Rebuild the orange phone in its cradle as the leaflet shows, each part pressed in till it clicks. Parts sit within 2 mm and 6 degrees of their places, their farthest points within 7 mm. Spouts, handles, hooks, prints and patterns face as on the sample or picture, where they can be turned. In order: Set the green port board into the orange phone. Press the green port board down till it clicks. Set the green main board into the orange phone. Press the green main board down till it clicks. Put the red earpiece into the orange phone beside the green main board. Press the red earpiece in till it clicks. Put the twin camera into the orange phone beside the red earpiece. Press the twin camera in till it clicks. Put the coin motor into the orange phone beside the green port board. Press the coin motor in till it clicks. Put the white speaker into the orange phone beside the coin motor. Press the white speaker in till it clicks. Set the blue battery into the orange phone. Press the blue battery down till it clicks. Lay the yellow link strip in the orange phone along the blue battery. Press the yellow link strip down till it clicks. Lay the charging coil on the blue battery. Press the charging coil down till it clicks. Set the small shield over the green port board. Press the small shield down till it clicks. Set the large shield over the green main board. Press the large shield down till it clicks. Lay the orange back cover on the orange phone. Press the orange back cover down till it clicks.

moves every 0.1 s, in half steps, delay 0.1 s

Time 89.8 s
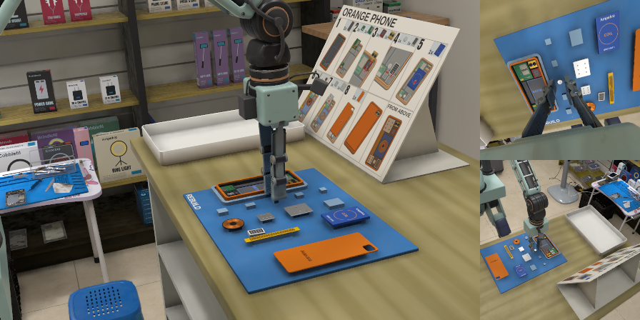C521 R508605491500600500532500405022e442484461

R500506500
R500504500
hold
R500502500500498500487
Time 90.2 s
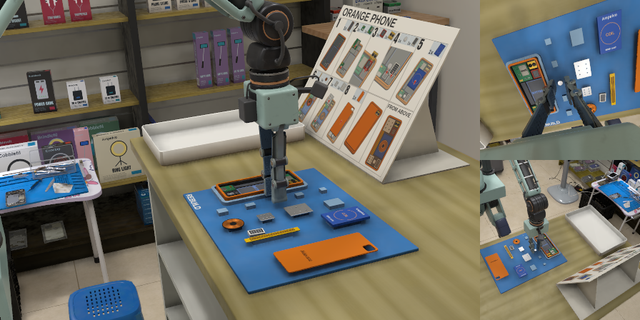C521 R508606491500600500532500405022e443485461

hold
R500500500
hold
R500498500
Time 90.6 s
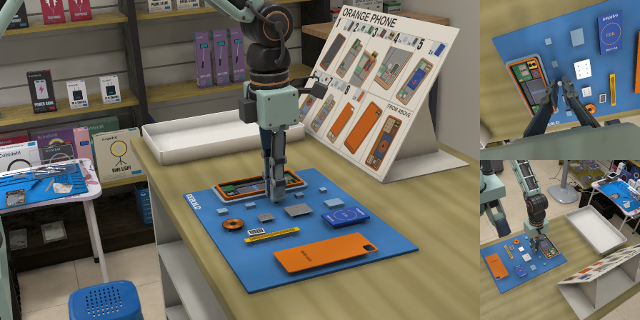C521 R508606491500600500533500406011e443485461

R500492500
R498486500
R490484505
R479486510
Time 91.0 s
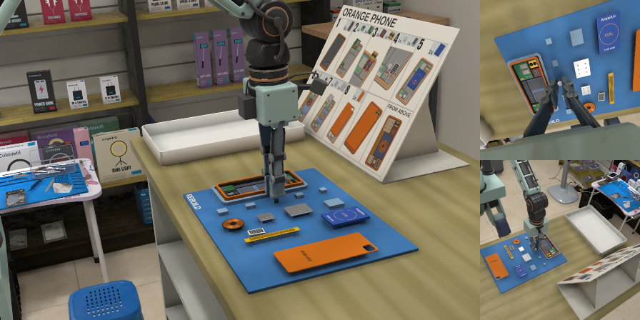C521 R507604491500600500533500406010e442484461

R460490520
R443494530
R433496535
R435500531
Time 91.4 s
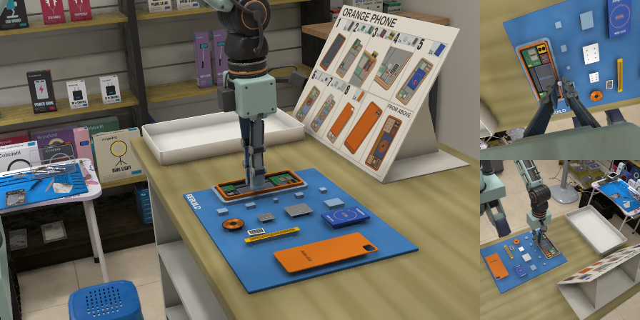C521 R497602496500600500533500406010e436481461

R452504523
R471506515
R487506507
R496508500
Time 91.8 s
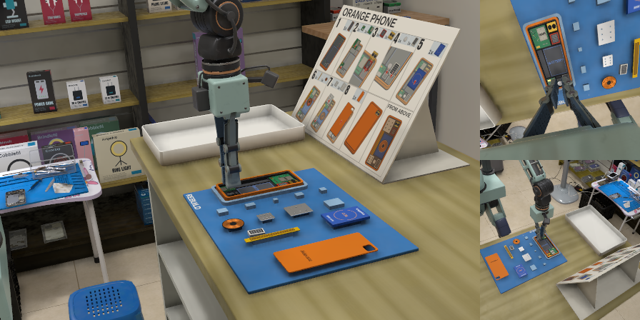C521 R488603500500600500533500406010e431479462

hold
R500504500
hold
hold
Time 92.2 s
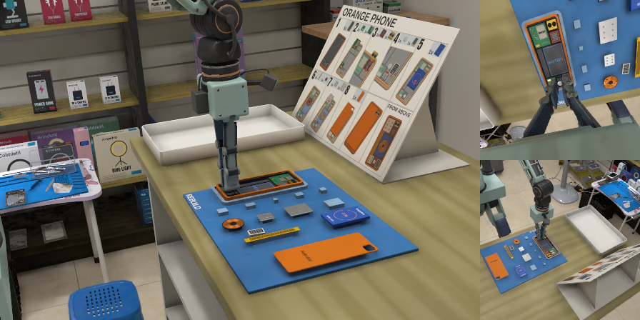C521 R488604500500600500533500406010e431479462

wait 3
R502502500
R502504500
R500506502
R500508500
R500508500
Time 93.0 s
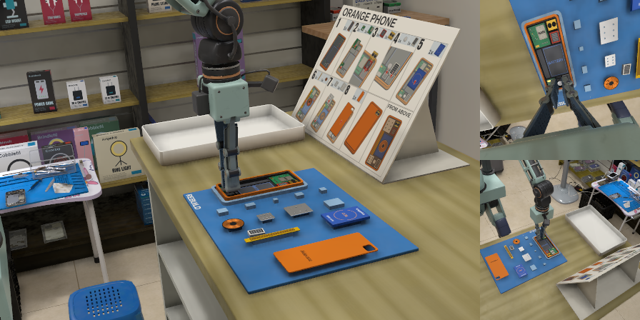C521 R488604501500600500533500406010e432479463

hold
hold
R500500500500500500506
hold
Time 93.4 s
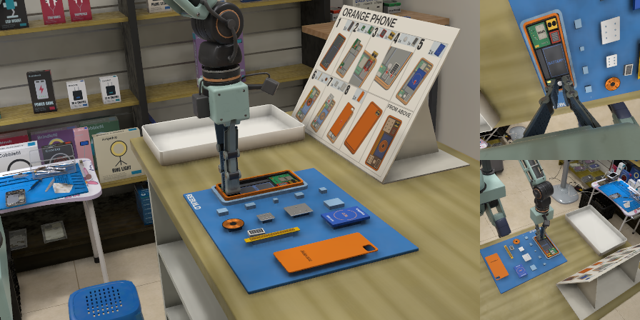C521 R488605501500600500533500406010e432480463

hold
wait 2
R500498500
R500496500
hold
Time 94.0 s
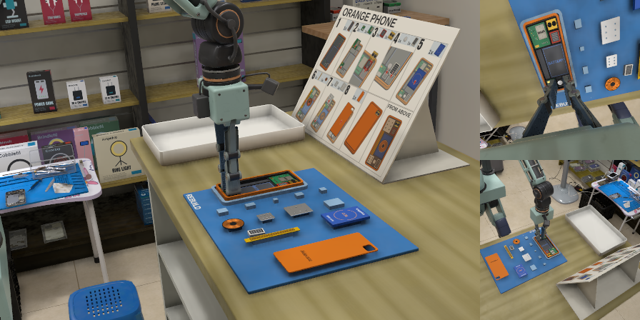C521 R488605501500600500533500406017e432480463

R500498500500500500483
hold
hold
hold
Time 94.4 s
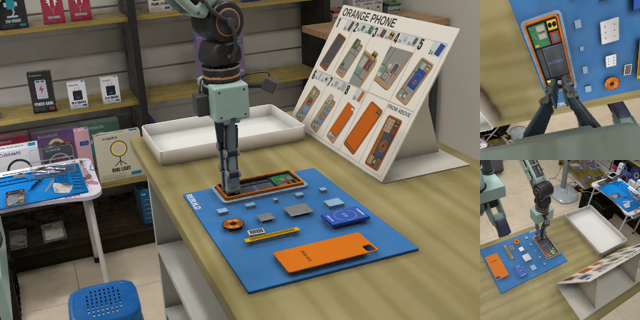C521 R488605501500600500533500406005e432479463

R500502500
R500504500
R500508500
R500512500
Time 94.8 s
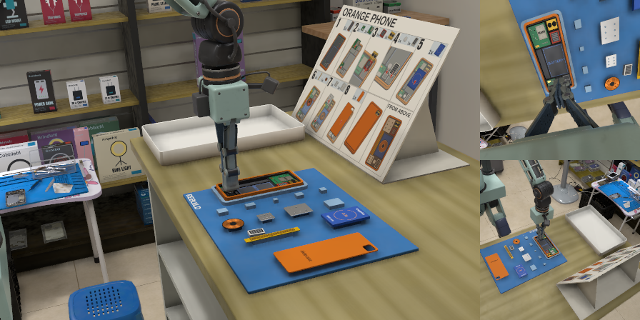C521 R488605501500600500533500406000e432480463

R500514500
R500518500
R502524502
R502528502e504514518
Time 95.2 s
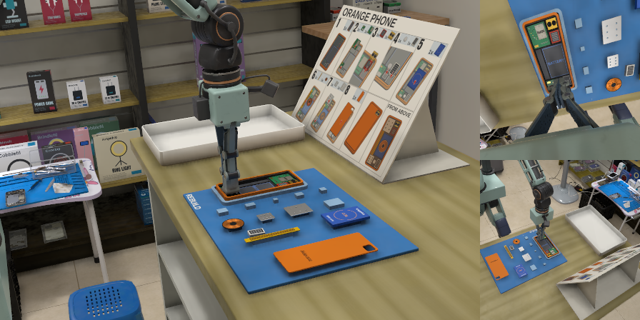C521 R488606501500600500533500406000e433480464

R502532502e504514518
hold
hold
R500518500
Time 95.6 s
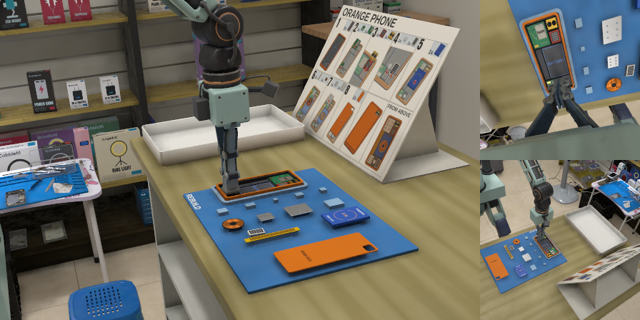C521 R488607501500600500533500406000e432481465

R500506500
R500502500
hold
hold
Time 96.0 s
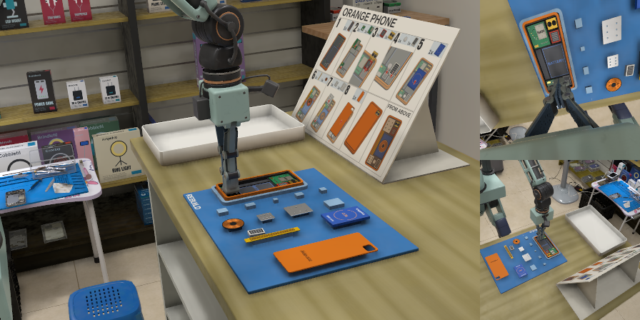C521 R488606501500600500533500406000e432480464

R500492500
R500480498
R501478494500494500500
R503484488500486500535
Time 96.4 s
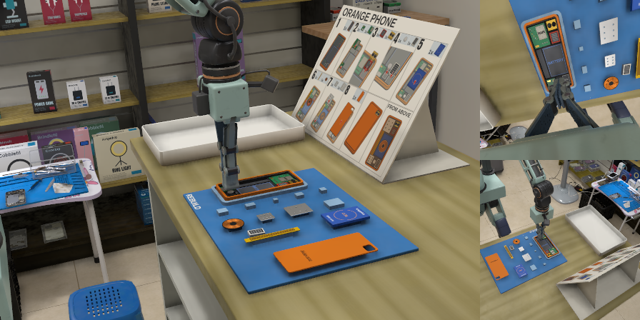C521 R488604500500600500534500406000e431479463

R507488475500472500500
R512490460500458500500
R515492450500446500500
R514492446500438500500
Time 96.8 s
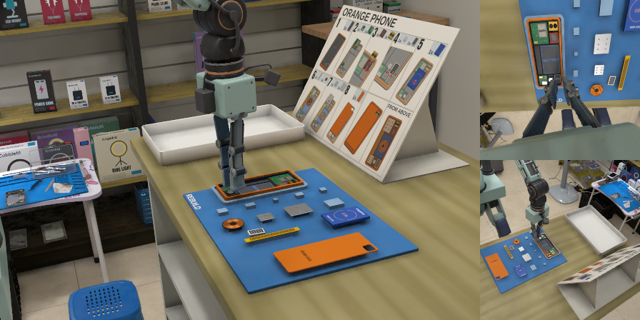C521 R490601494500600500556500417022e431477458

R514494442498434500500
R516496440498436500500
R516500442500434500500
R514502442500434500500
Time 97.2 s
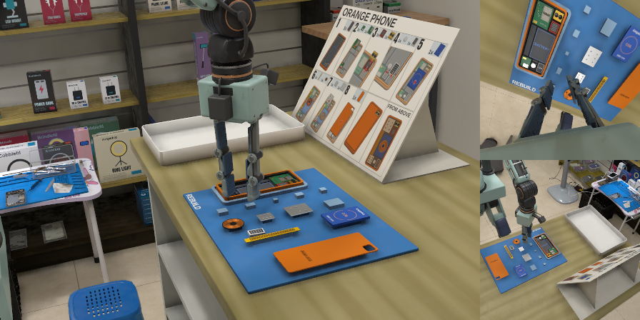C521 R493600481500600500589500454035e434474450

R514504442500436500500
R516506442498436500500
R514506448498442500500
R511508457500452500500
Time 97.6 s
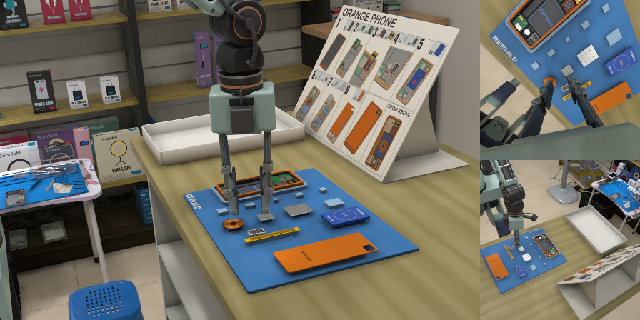C521 R497601468500600500600500501035e437473442

R507510469500464500500
R504510481500480500500
R503510494500492498500
R502506498
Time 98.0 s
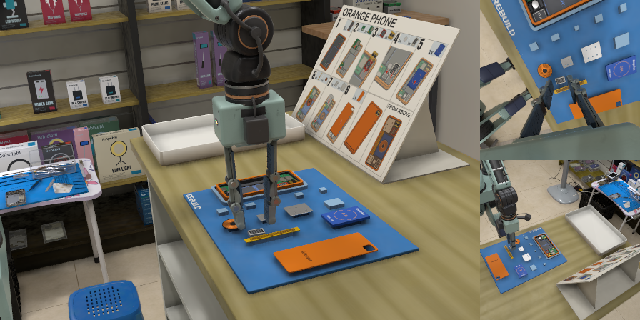C521 R498603462500600500597500523035e439473438

hold
R500502500
hold
hold
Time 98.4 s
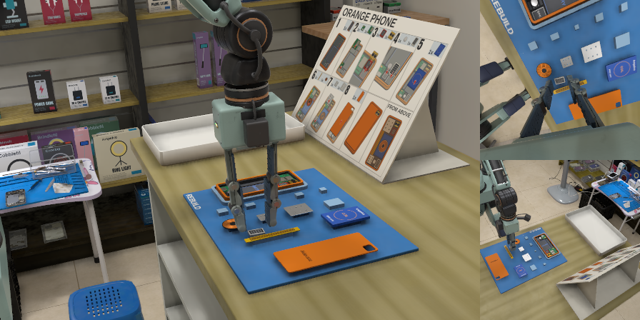C521 R498604462500600500597500524035e439473438

hold
R500504500
R500510500
R500514500
R500514500
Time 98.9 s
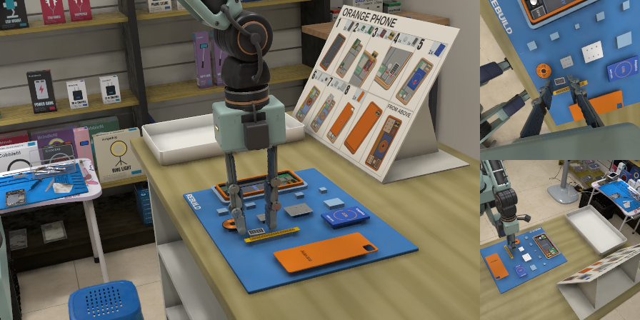C521 R498605462500600500597500523035e440474438

R498512500
hold
R500502500
R500500500500498502487
